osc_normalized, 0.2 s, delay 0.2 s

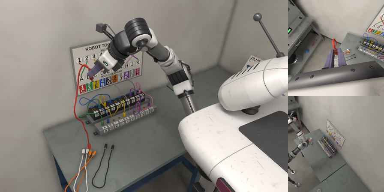R 532 354 608, 46 50 -73, 74 -67 0, 12. Base. Camera -142 542 1025, 69 -41 -60, -47 -88 6

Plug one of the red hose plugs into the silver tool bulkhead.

[0.000, 0.000, 0.000, 0.000, 0.000, 0.000, 1.00, 0.000, 0.000, 0.000]
